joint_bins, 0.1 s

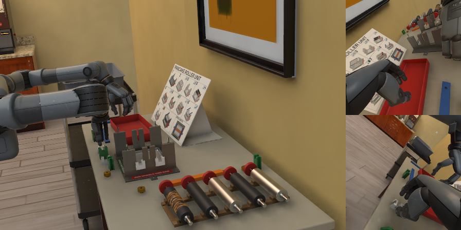R joints 88 48 -91 122 75 -36 19, 439 99 50, 0 0 -100, 17 98 0, 30, tips 16 24 123, 26 70 125, 6 70 125, -15 71 121. L joints 37 78 -31 112 91 -59 -8, 579 258 105, 0 -1 -100, -70 72 0, 30, tips 17 -24 123, 26 -70 125, 6 -70 125, -15 -71 121. Torso joints 610. Base. Camera 142 -1558 666, 34 89 -31, 92 -38 -8

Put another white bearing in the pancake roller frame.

127 127 127 127 127 129 128 80 128 128 128 128 128 128 128 128 128 128 128 128 128 128 128 128 128 128 128 78 128 128 128 128 128 128 128 128 128 128 128 128 128 128 128 128
